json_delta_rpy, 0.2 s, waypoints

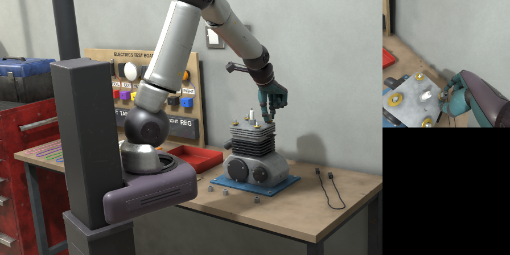R 557 123 1016, -2 0 -100, 91 41 -2, 15, tips 15 26 124, 15 68 125, 6 43 74, -10 40 66, -22 40 59. Base. Camera -523 -1169 1451, 50 82 -26, 84 -54 -7

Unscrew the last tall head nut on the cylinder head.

{"arm": {"position": {"x": 0.5, "y": 0.4, "z": 3.2}, "rotation": {"roll": 0.0, "pitch": -0.7, "yaw": -20.5}, "grip": 0.16, "thumb": {"thumb_x": 0.5, "thumb_y": 0.4, "thumb_z": 0.7}, "index": {"index_x": -0.1, "index_y": -0.4, "index_z": 0.0}, "middle": {"middle_x": 0.4, "middle_y": 0.2, "middle_z": -0.3}, "ring": {"ring_x": 0.0, "ring_y": 0.1, "ring_z": -0.8}, "little": {"little_x": 0.3, "little_y": -0.1, "little_z": -0.6}}, "base": {"forward": -0.1, "left": 0.0, "turn_left": 0.0}}
